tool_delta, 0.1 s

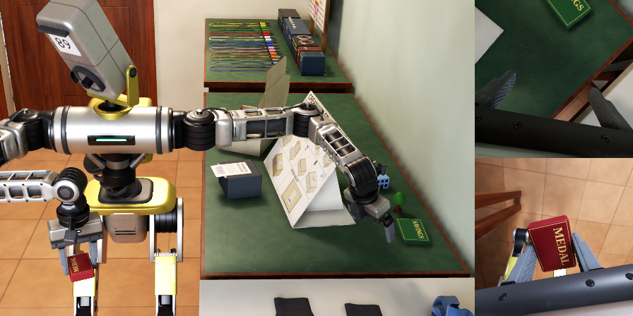R -337 808 1064, 0 100 0, -92 0 -40, 51. L 369 808 1257, 32 90 30, 60 5 -80, 110. Base. Camera 915, 1 44 90, 100 -3 0

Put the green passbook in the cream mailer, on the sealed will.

R500500500500500500492 L547500531505508487500 B500500500
